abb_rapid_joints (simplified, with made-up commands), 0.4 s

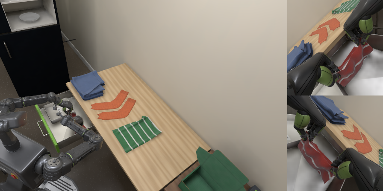R joints 69 15 -90 97 32 -85 94, 495 22 798, 1 6 -100, 99 -12 1, 0, tips 15 37 124, 21 51 126, 6 53 126, -12 47 122, -28 49 109. L joints 65 42 -75 82 82 -49 -11, 560 154 798, -5 -4 -100, -68 73 0, 0, tips 16 -32 124, 21 -46 124, 3 -45 124, -13 -47 121, -28 -49 109. Torso joints 369. Base. Camera -212 -708 2217, 67 20 -72, 42 -90 14
T_ROB_R: MoveAbsJ [69.1,14.7,-90.4,97.2,31.5,-85.0,94.2], v10, fine, tool0;
T_ROB_R: g_MoveTo 0.0;
T_ROB_R: Set_thumb [15.2,37.0,124.4];
T_ROB_R: Set_index [21.0,50.8,125.8];
T_ROB_R: Set_middle [5.6,53.0,125.8];
T_ROB_R: Set_ring [-12.3,46.8,121.6];
T_ROB_R: Set_little [-27.6,49.2,109.4];
T_ROB_L: MoveAbsJ [64.7,41.7,-75.2,82.4,81.7,-49.1,-10.8], v10, fine, tool0;
T_ROB_L: g_MoveTo 0.0;
T_ROB_L: Set_thumb [16.2,-31.6,123.6];
T_ROB_L: Set_index [21.2,-46.4,124.3];
T_ROB_L: Set_middle [2.8,-45.5,124.4];
T_ROB_L: Set_ring [-12.7,-46.9,121.4];
T_ROB_L: Set_little [-28.1,-49.3,109.4];
Set_torso [369.3];
Set_base [0.0,0.0,0.0];

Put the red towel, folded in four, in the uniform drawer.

T_ROB_R: MoveAbsJ [67.1,13.5,-91.9,98.1,29.2,-85.9,96.7], v80, fine, tool0;
T_ROB_R: Set_thumb [20.3,76.2,103.5];
T_ROB_R: Set_index [18.6,26.8,113.8];
T_ROB_R: Set_middle [5.1,41.1,119.7];
T_ROB_R: Set_ring [-12.2,47.4,121.5];
T_ROB_R: Set_little [-27.0,49.4,109.3];
T_ROB_L: MoveAbsJ [62.9,44.4,-76.5,85.5,80.8,-46.6,-9.9], v80, fine, tool0;
T_ROB_L: Set_thumb [20.1,-69.0,105.4];
T_ROB_L: Set_index [17.9,-26.4,113.3];
T_ROB_L: Set_middle [5.0,-36.9,119.3];
T_ROB_L: Set_ring [-12.7,-47.7,121.9];
T_ROB_L: Set_little [-28.0,-49.2,109.4];
Set_base [0.1,0.0,0.0];
